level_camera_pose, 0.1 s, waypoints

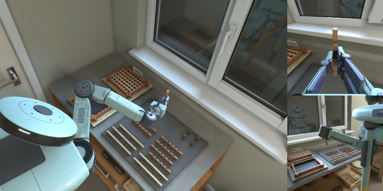R 168 1071 921, 44 32 84, 89 1 -47, 9. Base. Camera 1250, 3 75 66, 100 -4 0
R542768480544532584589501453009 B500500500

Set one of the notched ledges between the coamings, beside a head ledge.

R522769487540554574586504450000 B501500500
